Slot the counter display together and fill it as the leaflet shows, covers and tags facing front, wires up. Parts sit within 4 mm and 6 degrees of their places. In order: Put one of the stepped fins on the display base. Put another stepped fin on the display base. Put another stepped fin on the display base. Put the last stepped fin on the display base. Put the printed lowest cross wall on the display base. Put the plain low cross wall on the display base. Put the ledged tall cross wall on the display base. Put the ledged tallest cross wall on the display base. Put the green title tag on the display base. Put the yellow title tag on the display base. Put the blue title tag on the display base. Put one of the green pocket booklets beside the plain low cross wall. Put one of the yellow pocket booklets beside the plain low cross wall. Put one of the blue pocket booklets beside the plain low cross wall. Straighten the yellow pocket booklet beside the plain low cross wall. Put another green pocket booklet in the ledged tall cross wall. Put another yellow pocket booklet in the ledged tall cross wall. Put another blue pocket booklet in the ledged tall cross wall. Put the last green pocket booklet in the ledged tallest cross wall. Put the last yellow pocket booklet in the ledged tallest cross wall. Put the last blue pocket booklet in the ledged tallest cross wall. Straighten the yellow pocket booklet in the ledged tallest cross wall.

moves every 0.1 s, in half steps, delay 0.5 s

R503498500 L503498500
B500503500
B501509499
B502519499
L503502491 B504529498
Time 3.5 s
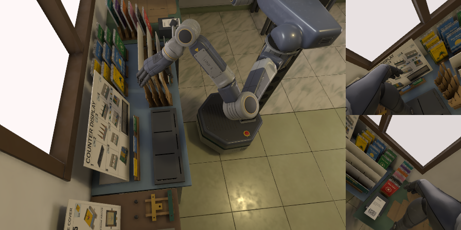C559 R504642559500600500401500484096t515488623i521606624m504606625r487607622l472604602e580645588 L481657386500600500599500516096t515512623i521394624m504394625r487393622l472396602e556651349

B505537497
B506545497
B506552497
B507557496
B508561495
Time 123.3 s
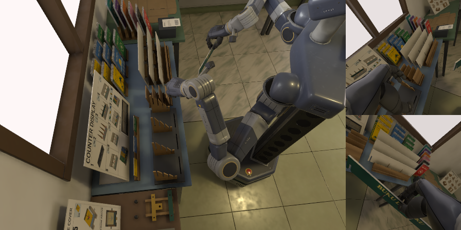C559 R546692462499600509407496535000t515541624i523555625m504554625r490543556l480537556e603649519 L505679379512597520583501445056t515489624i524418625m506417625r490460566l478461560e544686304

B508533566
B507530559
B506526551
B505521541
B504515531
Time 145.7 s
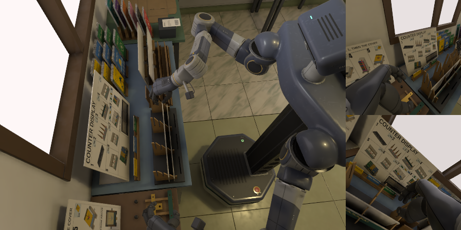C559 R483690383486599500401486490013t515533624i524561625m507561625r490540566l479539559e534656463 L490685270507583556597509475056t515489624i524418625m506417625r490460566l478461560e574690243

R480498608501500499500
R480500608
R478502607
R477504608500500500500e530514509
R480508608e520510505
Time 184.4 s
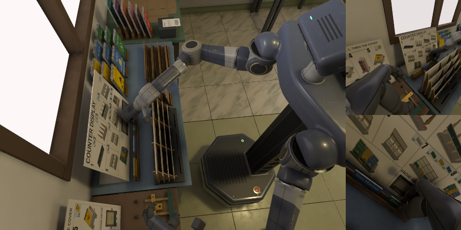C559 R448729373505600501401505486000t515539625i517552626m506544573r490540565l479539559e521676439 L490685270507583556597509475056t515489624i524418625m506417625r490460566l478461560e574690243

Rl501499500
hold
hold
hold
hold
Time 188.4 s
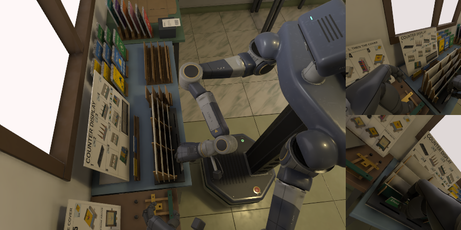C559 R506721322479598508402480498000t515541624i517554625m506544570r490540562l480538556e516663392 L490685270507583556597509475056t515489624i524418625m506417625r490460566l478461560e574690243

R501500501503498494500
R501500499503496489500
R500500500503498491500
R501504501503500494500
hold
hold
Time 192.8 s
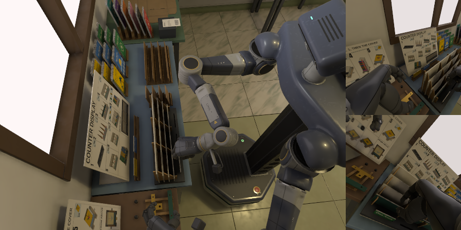C559 R503704322481598501402481499005t515532624i516561625m506544574r490540566l479539559e515655396 L490685270507583556597509475056t515489624i524418625m506417625r490460566l478461560e574690243

R395494497500492489500e501506487
R397502495500494489500e505508474
R404518496498494490500
R415536496498494490500
R439560497498496493500
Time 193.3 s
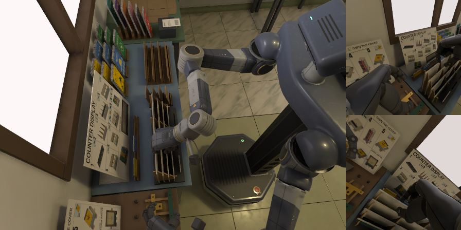C559 R484685321492600501401492494005t515533624i516561625m506544574r490540566l479539559e515647401 L490685270507583556597509475056t515489624i524418625m506417625r490460566l478461560e574690243

R463576498
R484586502
R497586503
R501586501e500536503
R503582503e500536497
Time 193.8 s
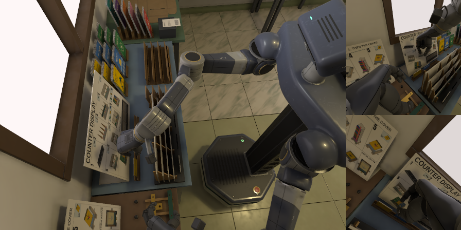C559 R457688319504600500401504487005t515533624i516561625m506544574r490540566l479539559e516650393 L490685270507583556597509475056t515489624i524418625m506417625r490460566l478461560e574690243

R503568503500500500500e504534498
R504552501
R503528503
hold
hold
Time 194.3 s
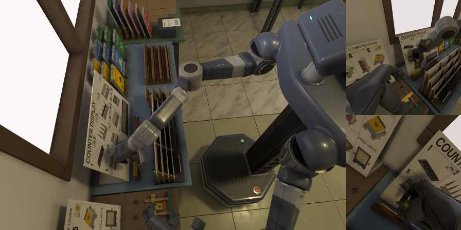C559 R452710319505600500401505487005t515533624i516561625m506544574r490540566l479539559e516661391 L490685270507583556597509475056t515489624i524418625m506417625r490460566l478461560e574690243

hold
hold
R504512501
R507526501499500501500
R509532503
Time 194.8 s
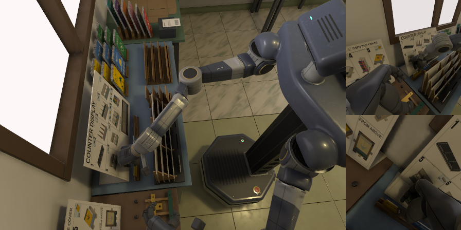C559 R452722319505600500401505487005t515533624i516561625m506544574r490540566l479539559e516667391 L490685270507583556597509475056t515489624i524418625m506417625r490460566l478461560e574690243

R507526504
R506516503
hold
hold
hold
Rt500505500i500495500
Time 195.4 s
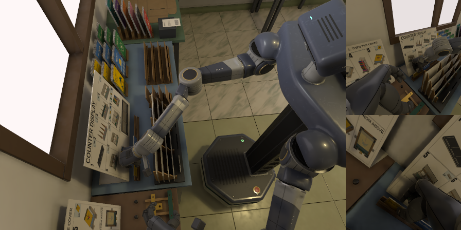C559 R453727319505600500401505487005t515533624i516561625m506544574r490540566l479539559e517669392 L490685270507583556597509475056t515489624i524418625m506417625r490460566l478461560e574690243

hold
Rt500505500i501495500
Rt500504500i501495500
Rt500504500i501495500
Rt500501499i500497499
Rt500505498i500495498m500500499l500500499
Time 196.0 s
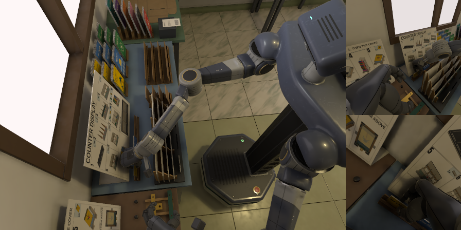C559 R453729319505600500401505487001t515535624i516559626m506544574r490540566l479539559e517671392 L490685270507583556597509475056t515489624i524418625m506417625r490460566l478461560e574690243

Rt500509496i501491496m500500497r500500497l501500497
Rt501512496i502490496
Rm500500497r500500497l501501497
Rm500500497r500500497l501501497
Rl501499500
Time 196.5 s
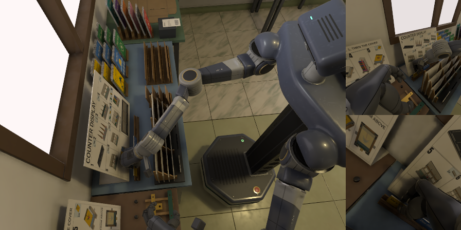C559 R453729319505600500401505487000t515538625i516553626m506544574r490540566l479539559e517671392 L490685270507583556597509475056t515489624i524418625m506417625r490460566l478461560e574690243

Rl501499500
hold
Rl501499501
hold
hold
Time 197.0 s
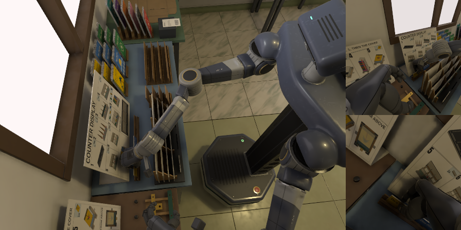C559 R453729319505600500401505487000t515539624i517553625m506544569r491540561l479540555e517671392 L490685270507583556597509475056t515489624i524418625m506417625r490460566l478461560e574690243

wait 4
R499474501
R496446502
R497420503
R500404503e497452497
R501394501e498444493
R503392503e501444487
R509394505e504448496
R517396511
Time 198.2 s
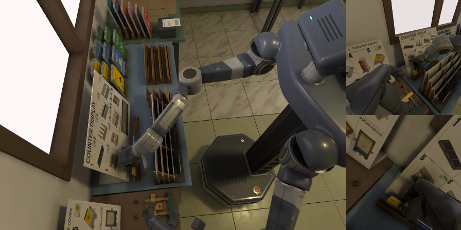C559 R452722319505600500401504487000t515540624i517553625m506544569r491540561l480538556e516668392 L490685270507583556597509475056t515489624i524418625m506417625r490460566l478461560e574690243

R537414527501500501500
R562436543502500504500
R580464555e490484582
R589486560500500503500e493492582
R592498560502500504500e499498579
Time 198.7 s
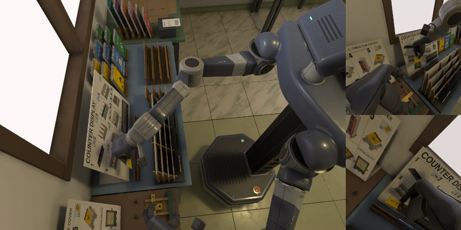C559 R453693319504600499401504487000t515540624i517553625m506544569r491540561l480538556e516654391 L490685270507583556597509475056t515489624i524418625m506417625r490460566l478461560e574690243

R592502560502500504500e503498572
R590512559503500506500
R590526556503500506500
R583546549503500508500
R574566541505500513500e502522532
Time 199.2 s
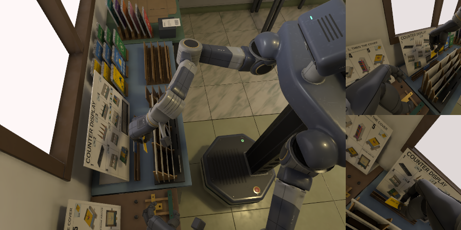C559 R471681332500600500401500487000t515540624i517553625m506544569r491540561l480538556e514647409 L490685270507583556597509475056t515489624i524418625m506417625r490460566l478461560e574690243

R566582533505498515500e500524520
R556590526505500515500e497530503
R540590519505504513500e494536489
R526584514502508510500e494540480
R510576507500512506500e495540476 Le496498502
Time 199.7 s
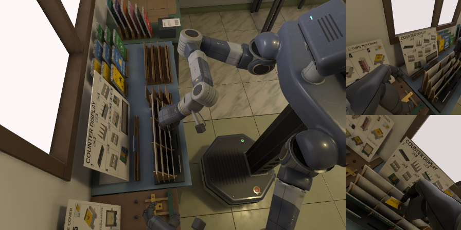C559 R494688346492600502401492486000t515540624i517553625m506544569r491540561l480538556e515649425 L490685270507583556597509475056t515489624i524418625m506417625r490460566l478461560e574690243

R496568504500516503500e497536475
R490556502500516500500
R489544500500514500500
R494526500
hold
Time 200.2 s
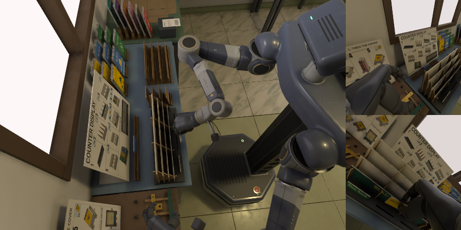C559 R505712352479598506403480490000t515540624i517553625m506544569r491540561l480538556e515658425 L490685270507583556597509475056t515489624i524418625m506417625r490460566l478461560e574690243

hold
hold
R500502503
R499504501501498499500
R500506500
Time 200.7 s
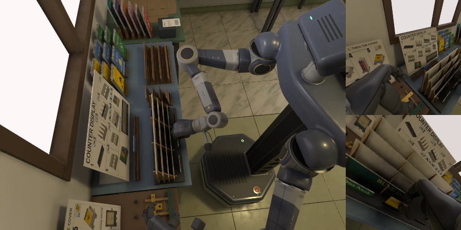C559 R502724351480598508402479501000t515540624i517553625m506544569r491540561l480538556e514666420 L490685270507583556597509475056t515489624i524418625m506417625r490460566l478461560e573690243

R501504501
hold
hold
hold
R501502501
R503504500
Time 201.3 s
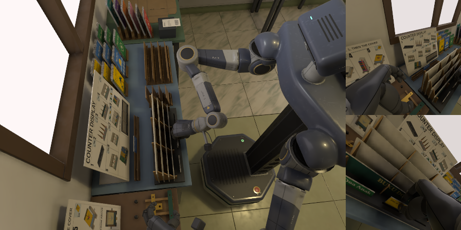C559 R502725351480598509402480500000t515540624i517553625m506544569r491540561l480538556e514666420 L490685270507583556597509475056t515489624i524418625m506417625r490460566l478461560e573690243

R503506500
R501508499
R503510497
R503512497
R500512503494500500500
R499510507489500500500
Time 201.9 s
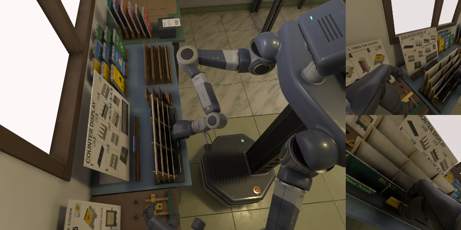C559 R502726351480598509402480499000t515540624i517553625m506544569r491540561l480538556e514667420 L490685270507583556597509475056t515489624i524418625m506417625r490460566l478461560e573690243

R499510507489498500500
R499510507492498503500
R502506504
Re499494501
hold
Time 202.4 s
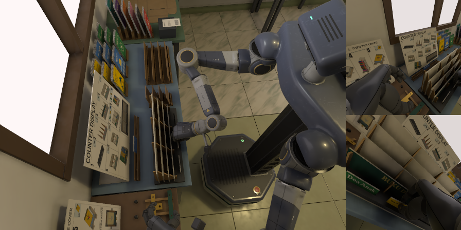C559 R502729351480598508402480500000t515540624i517553625m506544569r491540561l480538556e515669420 L490685270507583556597509475056t515489624i524418625m506417625r490460566l478461560e573690243

hold
Rt501508497i501493497l500499501
Rt500503499i500497499l500500501
Rt500499500i500501500l500501500
Rt500497500i500502500l500501499
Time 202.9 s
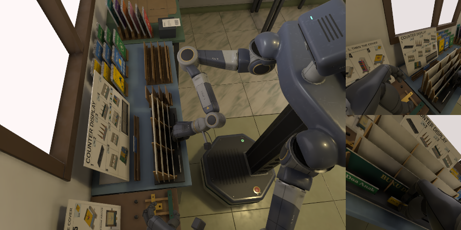C559 R502731351479598501402479500000t515540624i517553625m506544569r491540561l480538556e515670423 L490685270507583556597509475056t515489624i524418625m506417625r490460566l478461560e573690243

R500500503t500496500i500503500
Rt500496500i499504500
Rt500494501i499505500m500500502r500500502l500500502
Rt500493501
R503496503t500493501m500500502
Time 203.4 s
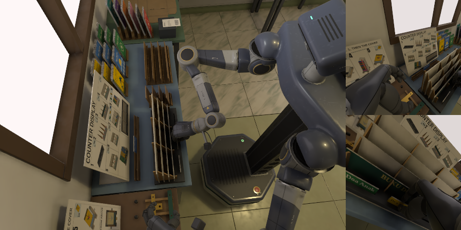C559 R502731351479598501402479500000t515539624i516554625m506544569r491540561l480538557e515670423 L490685270507583556597509475056t515489624i524418625m506417625r490460566l478461560e573690243

R504476501t500493501m500500502r500500502l500501501
R507450501t500495501m500500502
R511422503t500501500m500500502r499500502l500501501e496464507
R509404503499498499500t500503500m500500502r499500502l500500501e499452507
R493398502501498496500i500501500l500500501e499448513
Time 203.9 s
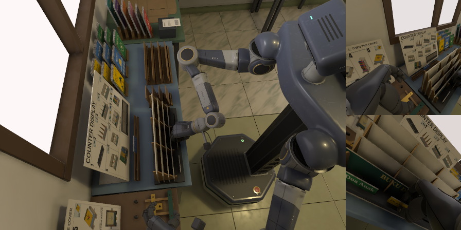C559 R501731351479598501402479500001t515535624i516559625m506544570r491540562l479538557e515670423 L490685270507583556597509475056t515489624i524418625m506417625r490460566l478461560e573690243

R475400501501498493500t500502500e503448517 Le497498500
R460404498500496492500r500500501e506452520
R450408497498496493500e507456518
R438420496500494492500
R422436495500494489500
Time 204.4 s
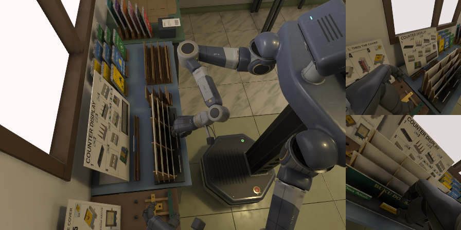C559 R503715351479598501402479500007t515530624i516560625m507544573r490540565l479539559e515662425 L490685270507583556597509475056t515489624i524418625m506417625r490460566l478461560e573690243

R407460494498494487500
R399480492500494489500e497500489
R397494492500494489500e494502475
R397502492498494490500e492508468
R402518492498492490500e491518461
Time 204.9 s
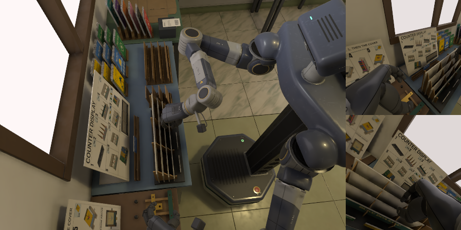C559 R491690350487599501401487496005t515532624i516561625m507544574r490540566l478539560e516650429 L490685270507583556597509475056t515489624i524418625m506417625r490460566l478461560e573690243

R414536495500494492500e491522455
R436560497500496494500e494532466
R462576499500498497500e495540479
R486586500e497544494
R499588501e502548504
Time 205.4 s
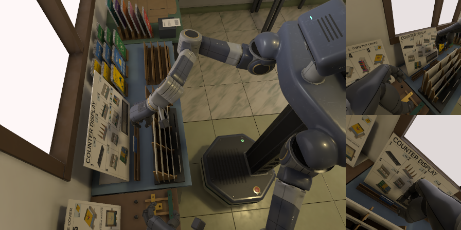C559 R464685347500600500400500490005t515532624i516561625m507544574r490540566l478539560e515650424 L490685270507583556597509475056t515489624i524418625m506417625r490460566l478461560e574690243

R503586503e503548506
R503582503e503544500
R501570501e503534497
R501552501e503524497
R503528500
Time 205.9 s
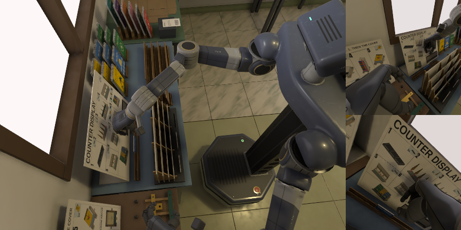C559 R449701346506600500401506487005t515532624i516561625m507544574r490540566l478539560e514658417 L490685270507583556597509475056t515489624i524418625m506417625r490460566l478461560e573690243

hold
hold
R503498503
R503500503
R506512503
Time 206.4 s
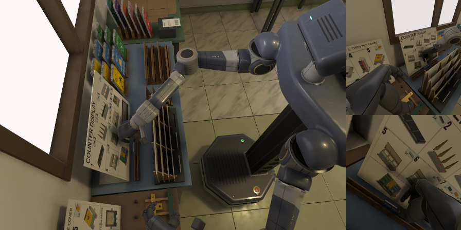C559 R449721346506600500401505487005t515532624i516561625m507544574r490540566l478539560e514668418 L490685270507583556597509475056t515489624i524418625m506417625r490460566l478461560e574690243

R507524504
R507528504499500501500
R509526503
R506516503
hold
hold
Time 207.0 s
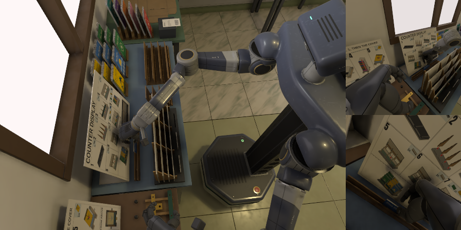C559 R449724346505600500401505487005t515532624i516561625m507544574r490540566l478539560e514670418 L490685270507583556597509475056t515489624i524418625m506417625r490460566l478461560e574690243

hold
Rt500505500i500496500
hold
Rt500505500i500495500
Rt500505500i501495500
Rt500505500i501495500
Rt500502500i501495500
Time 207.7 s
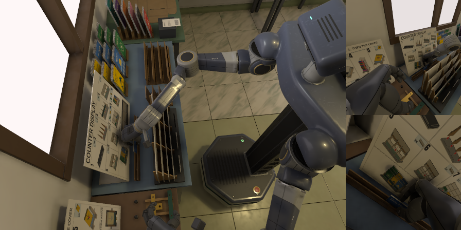C559 R450729346505600500401505487005t515532624i516561625m507544574r490540566l478539560e515673419 L490685270507583556597509475056t515489624i524418625m506417625r490460566l478461560e574690243

Rt500504499i500497499
Rt501508497i501493497m500500498r500500498l500501498
Rt501512495i502489495m500500497r500500497l501500497
Rt501514495i501492496m500500497l501501497
Rt501513495i501494496m500500497r500500497l501501497
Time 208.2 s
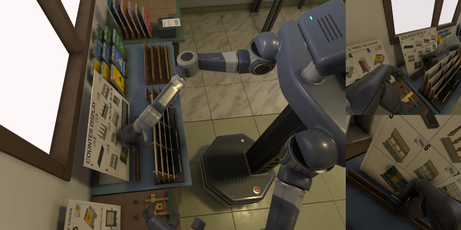C559 R450729346505600500401505487000t515539625i516555626m506544574r490540566l478539560e515673419 L490685270507583556597509475056t515489624i524418625m506417625r490460566l478461560e574690243

Rl502499499
Rt501512496
Rt501510497i502490496l501499500
Rt501509497l501499501
hold
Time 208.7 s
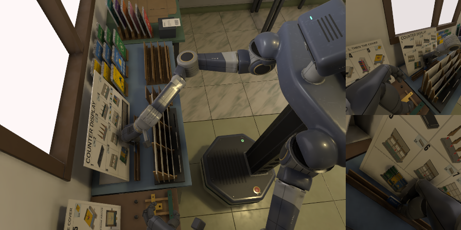C559 R450729346505600500401505487000t515538625i517550625m507544571r490540563l479539557e515673419 L490685270507583556597509475056t515489624i524418625m506417625r490460566l478461560e574690243

hold
hold
hold
hold
hold
